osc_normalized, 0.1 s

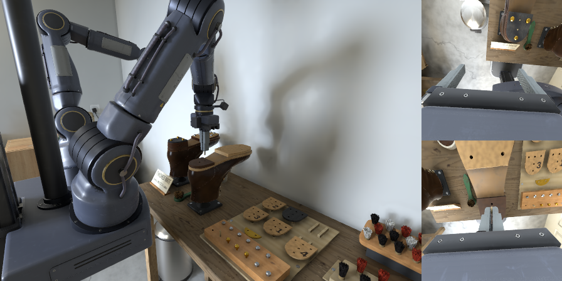R 425 -58 235, 0 0 -100, -1 -100 0, 4. L 364 258 340, 0 0 -100, 0 -100 0, 110. Base. Camera -43 -671 473, 61 75 -27, 78 -63 0

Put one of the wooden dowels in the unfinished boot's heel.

[0.002, -0.001, -0.003, 0.000, 0.000, 0.000, 1.00, 0.000, 0.000, 0.000, 0.000, 0.000, 0.000, -1.00, 0.000, 0.000, 0.000]
